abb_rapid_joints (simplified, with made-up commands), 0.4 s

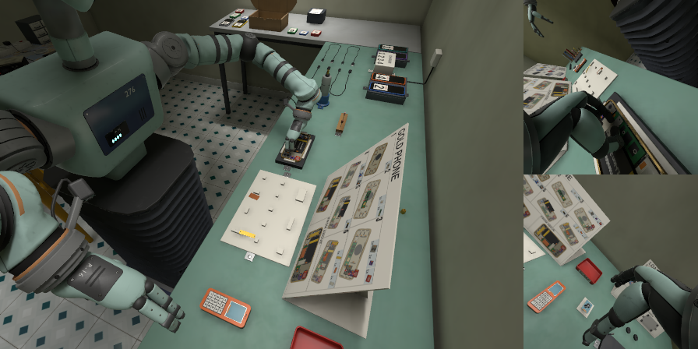R joints 144 108 -123 131 -119 73 -149, 437 -324 268, 0 0 -100, 100 0 0, 81, tips 13 -10 103, 18 89 104, 3 90 105. L joints 48 75 -52 91 139 -75 -59, 455 312 16, 0 0 -100, 4 100 0, 3, tips 15 -27 91, 16 -47 92, 5 -38 54. Torso joints 217. Base. Camera 627 -355 629, -27 62 -74, 93 38 -2
T_ROB_R: MoveAbsJ [144.0,108.1,-123.5,130.5,-118.8,73.3,-148.9], v10, fine, tool0;
T_ROB_R: g_MoveTo 80.6;
T_ROB_R: Set_thumb [12.6,-10.3,103.3];
T_ROB_R: Set_index [17.8,89.0,104.3];
T_ROB_R: Set_middle [3.4,89.6,105.3];
T_ROB_L: MoveAbsJ [47.5,74.9,-52.4,91.0,139.5,-75.1,-59.3], v10, fine, tool0;
T_ROB_L: g_MoveTo 3.2;
T_ROB_L: Set_thumb [14.7,-26.6,90.6];
T_ROB_L: Set_index [15.9,-47.2,91.7];
T_ROB_L: Set_middle [5.5,-37.5,54.5];
Set_torso [217.1];
Set_base [0.0,0.0,0.0];

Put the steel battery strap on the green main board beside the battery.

T_ROB_L: g_MoveTo 4.7;
T_ROB_L: Set_thumb [14.6,-25.1,90.6];
T_ROB_L: Set_index [15.8,-48.8,91.7];
T_ROB_L: Set_middle [5.5,-37.0,55.1];
Set_base [0.0,0.1,0.0];
